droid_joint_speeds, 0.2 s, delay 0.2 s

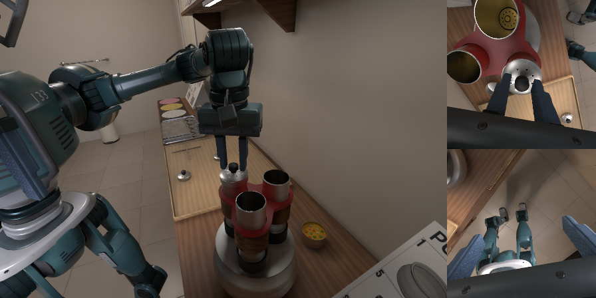R joints 129 47 -96 109 -57 103 -116, 370 -188 1244, 0 0 -100, 0 -100 0, 110. L joints 101 28 -87 85 99 -99 -31, 504 122 1131, 0 1 -100, -100 -4 0, 30. Torso joints 460. Base. Camera 613 -223 1364, -31 82 -48, 95 31 -8

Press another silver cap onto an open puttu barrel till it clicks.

[0.00, 0.02, 0.00, 0.01, 0.00, 0.00, -0.01, 0.00, 0.10, 0.59, -0.08, 0.31, 0.06, -0.04, -0.28, 0.68, 0.000, 0.000, 0.000, 0.00]
